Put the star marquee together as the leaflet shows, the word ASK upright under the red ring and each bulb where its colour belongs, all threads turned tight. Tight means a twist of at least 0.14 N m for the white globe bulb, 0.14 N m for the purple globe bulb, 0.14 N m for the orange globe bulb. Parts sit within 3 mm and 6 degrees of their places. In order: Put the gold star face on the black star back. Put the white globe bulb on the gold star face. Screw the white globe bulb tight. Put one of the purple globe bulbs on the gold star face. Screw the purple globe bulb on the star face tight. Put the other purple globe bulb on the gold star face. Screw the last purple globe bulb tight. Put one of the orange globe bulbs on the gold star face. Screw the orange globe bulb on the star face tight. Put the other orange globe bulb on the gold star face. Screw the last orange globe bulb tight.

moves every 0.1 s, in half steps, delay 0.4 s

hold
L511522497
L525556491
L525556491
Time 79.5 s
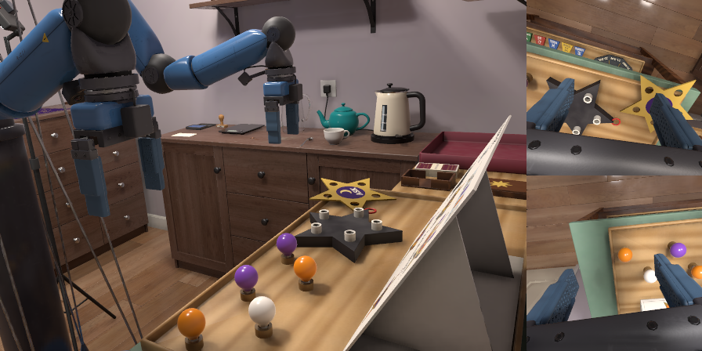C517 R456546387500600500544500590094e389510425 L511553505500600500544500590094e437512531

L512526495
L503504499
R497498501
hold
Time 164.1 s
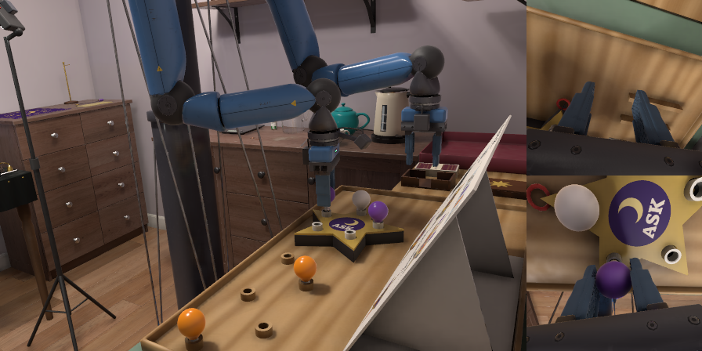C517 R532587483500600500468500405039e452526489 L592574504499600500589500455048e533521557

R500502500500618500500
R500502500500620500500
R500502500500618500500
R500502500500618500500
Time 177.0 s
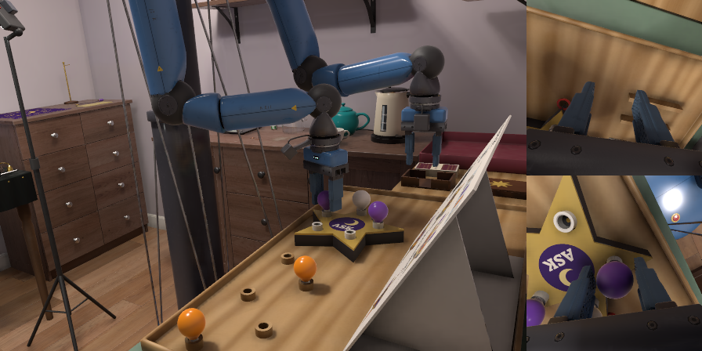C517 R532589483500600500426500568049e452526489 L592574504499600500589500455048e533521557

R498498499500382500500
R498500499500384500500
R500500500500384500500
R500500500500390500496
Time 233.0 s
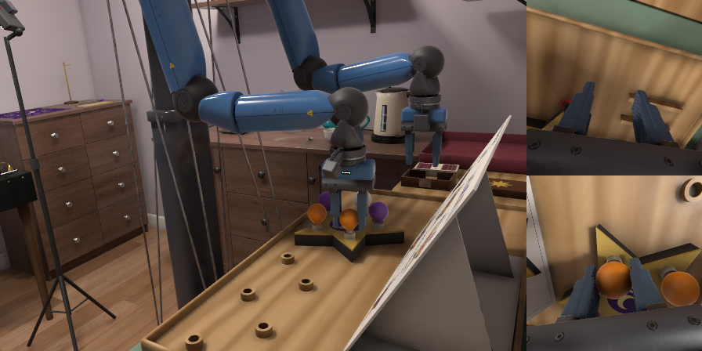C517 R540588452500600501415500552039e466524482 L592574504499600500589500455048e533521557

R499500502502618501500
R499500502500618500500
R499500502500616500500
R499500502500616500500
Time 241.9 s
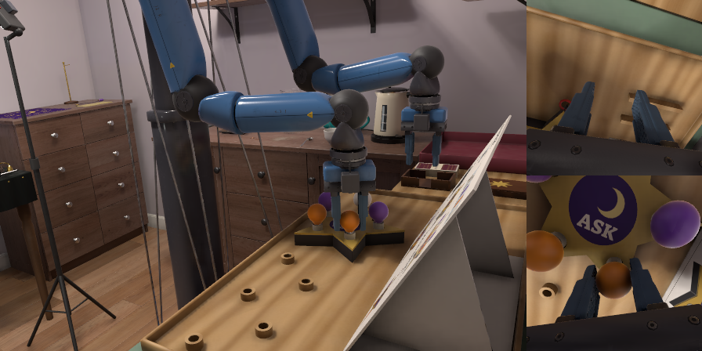C517 R539589452500600500595500468039e466524482 L592574504499600500589500455048e533521557

R499502502502618501500
R499502502499610502510
R500502500499568502500
hold
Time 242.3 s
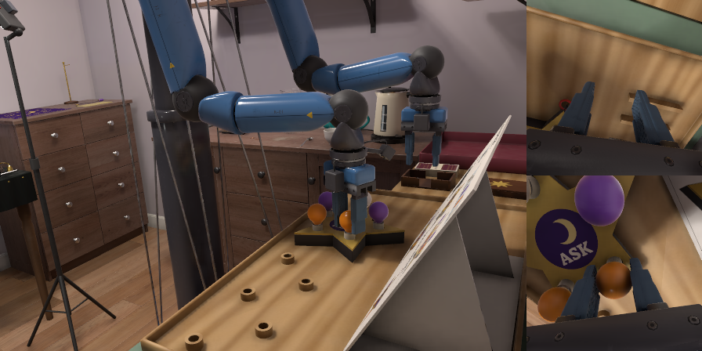C517 R540589452500600500534500406039e466524482 L592574504499600500589500455048e533521557

hold
hold
R500500500501500498500
R500498500501492498500
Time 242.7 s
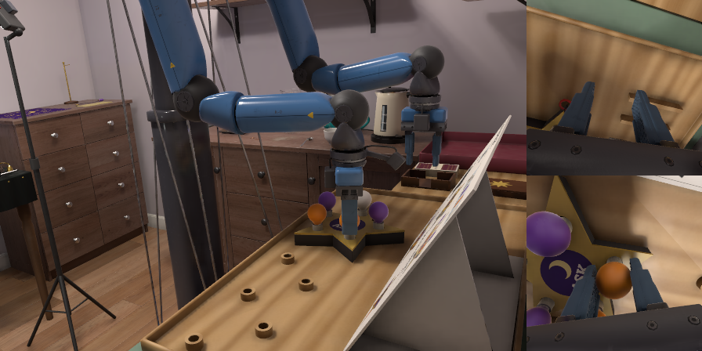C517 R539589452500600500482500402039e466523482 L592574504499600500589500455048e533521557

R499498502500450500500
R500498500500406500500
R500500500500388500500
R500500500500384500500
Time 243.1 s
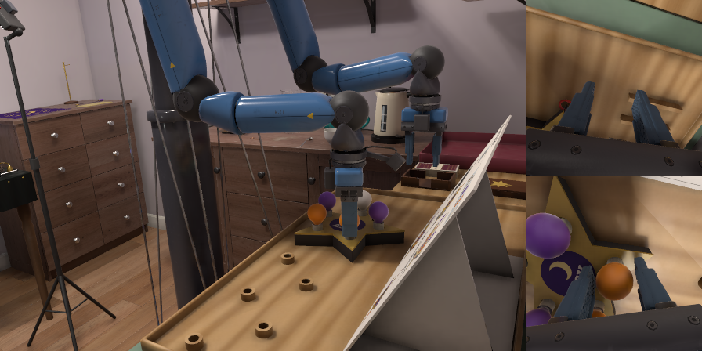C517 R540590452500600501485501401049e466524482 L592574504499600500589500455048e533521557

R500498500500382500500
R500498500501384498500
R500498500501384498500
R498500499500382500500
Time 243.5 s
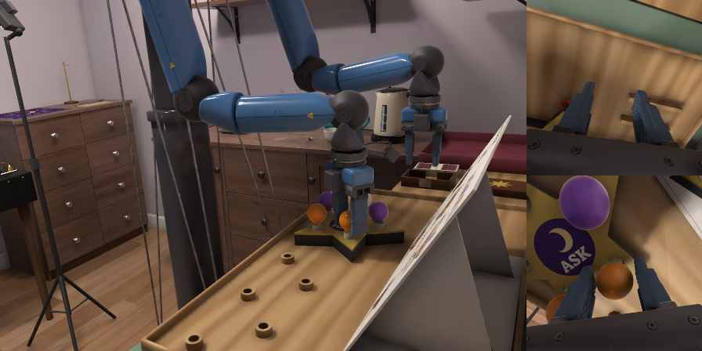C517 R539590452500600500560500420049e466524482 L592574504499600500589500455048e533521557

R500500500500384500500
R500500500500392500496
R500498500500432500500
R499498502500476500500
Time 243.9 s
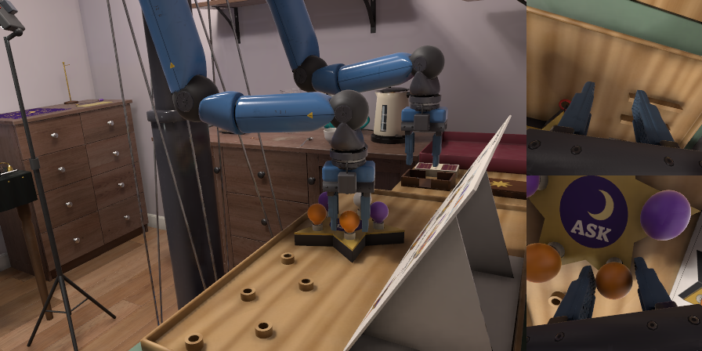C517 R539589452500600501600500496049e466524482 L592574504499600500589500455048e533521557

hold
R500500500500500500496
hold
R500500500500500500496
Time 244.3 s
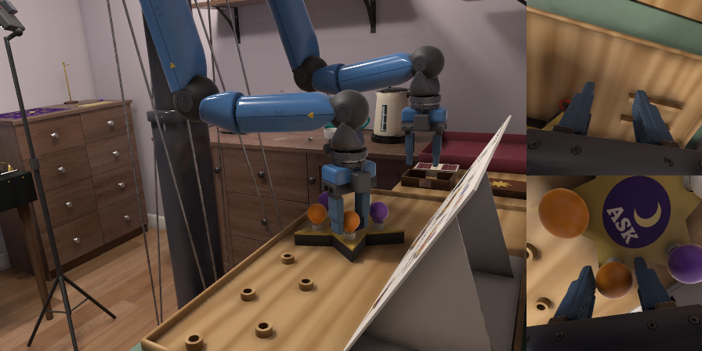C517 R540589452500600501588500547045e466524482 L592574504499600500589500455048e533521557

hold
R500500500500500500496
hold
R500500500500510500496
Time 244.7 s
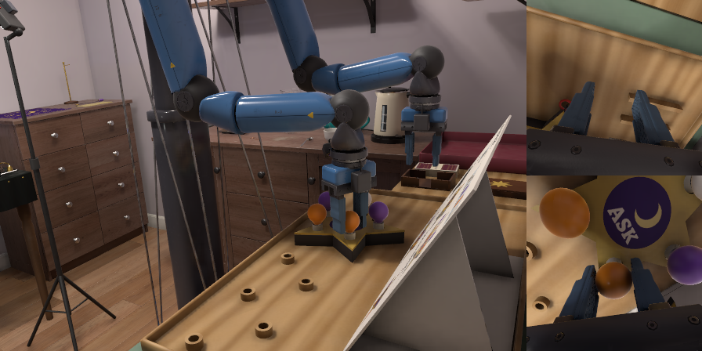C517 R539589452500600500588500547039e466524482 L592574504499600500589500455048e533521557

R500500500500550500500
R500500500500594500500
R500500500500612500500
R500500500500616500500
R500500500500618500500
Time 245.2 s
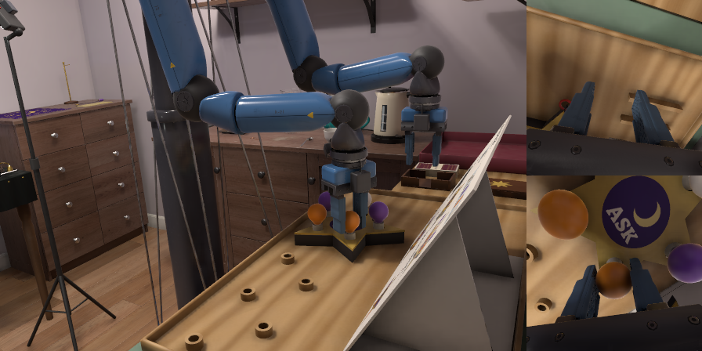C517 R539589452500600501595500532039e466524482 L592574504499600500589500455048e533521557

R500500500499618502500
R500502500499616502500
R500502500500616500500
R500500500500618500500
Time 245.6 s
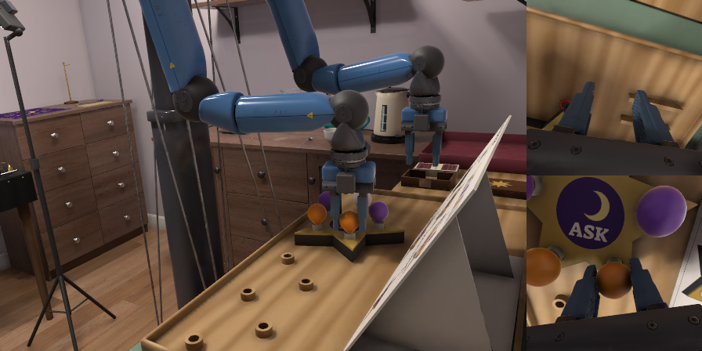C517 R540589452500600501585500448039e466524482 L592574504499600500589500455048e533521557

R497500501500610500500
R499500502500570500500
hold
hold
